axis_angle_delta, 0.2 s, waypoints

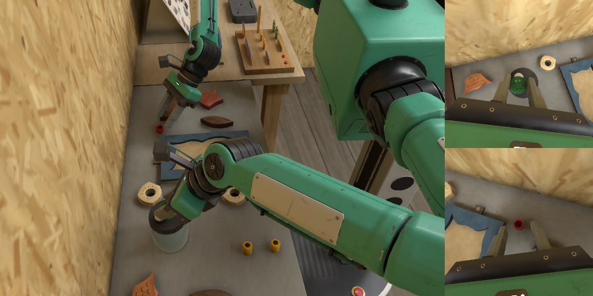R 560 -38 47, 55 33 -77, 53 -85 1, 44. L 517 337 154, 58 -21 -79, -35 -94 -1, 31. Camera 426 751 729, -3 -70 -71, -100 3 0

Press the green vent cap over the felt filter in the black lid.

right position: 0.0 0.0 0.0; rotation: 0.77 0.32 0.55 0.1
left position: 1.4 -0.6 -0.9; gripper: 0.0
